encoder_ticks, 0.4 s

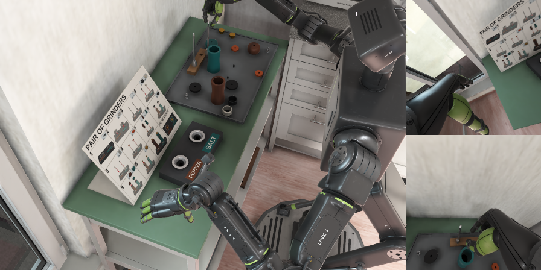R joints 37 52 -4 90 48 -82 42, 562 -452 1032, 21 32 -92, 84 -54 0, 8, tips 15 30 124, 15 63 125, 6 43 75, -10 40 66, -22 39 59. L joints 32 59 -9 114 56 -90 25, 475 368 1025, 0 0 -100, -100 0 0, 96, tips 15 12 123, 21 -106 124, 4 -106 125, -13 -107 122, -28 -104 102. Torso joints 438. Base. Camera 249 897 2085, 15 -60 -78, -97 -24 0
2470,2639,2005,3077,2590,1115,2525,8,15,30,124,15,63,125,6,43,75,-10,40,66,-22,39,59,2409,2719,1948,3340,2686,1023,2328,96,15,12,123,21,-106,124,4,-106,125,-13,-107,122,-28,-104,102,438,0,0,2048

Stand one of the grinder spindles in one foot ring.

2500,2670,2029,2894,2635,1183,2374,8,15,31,124,15,63,125,6,43,75,-10,40,65,-21,39,59,2409,2719,1948,3340,2686,1022,2328,96,15,12,123,21,-106,124,4,-106,125,-13,-107,122,-28,-104,102,438,0,0,2048
